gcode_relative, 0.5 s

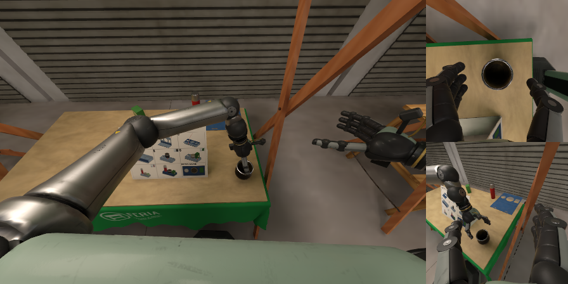R 427 -349 445, 74 57 -35, 61 -79 2, 126, tips 0 -75 145, 23 74 147, 0 74 147, -23 74 147. L 488 -150 166, -2 -34 -94, -100 6 -1, 112, tips 0 65 145, 23 -64 146, 0 -64 146, -23 -64 146. Base. Head 2 52. Camera 129 -1 760, 61 2 -79, 3 -100 0

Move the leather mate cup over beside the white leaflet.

T2 G91 G1 X-0.8 Y-2.1 Z-17.0 A0.0 B0.0 C0.0 S111.8
